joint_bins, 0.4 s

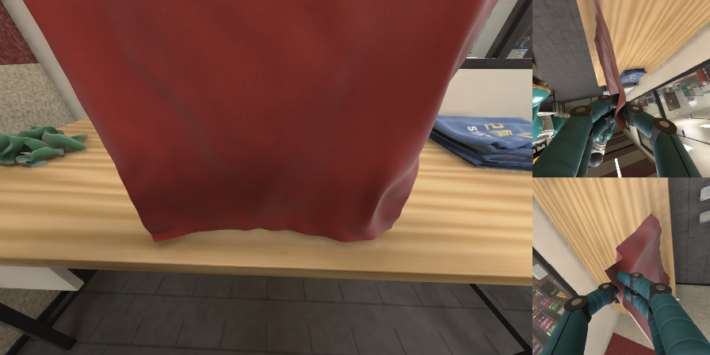R joints 79 74 -21 131 96 -99 -87, 379 -189 1199, 50 22 -84, -84 34 -42, 0, tips 0 -7 146, 12 2 146, -12 3 147. L joints 63 99 -37 121 -34 48 28, 386 167 1200, 24 -83 -50, 95 11 28, 0, tips 0 6 146, 12 -5 148, -12 -5 148. Torso joints 486. Base. Head 0 35. Camera 196 0 1060, 82 0 -57, 0 -100 0

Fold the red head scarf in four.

128 127 126 126 125 128 126 0 128 128 128 128 128 128 128 128 128 129 124 127 125 125 129 129 0 128 128 128 128 128 128 128 128 128 128 128 128 128 128 128
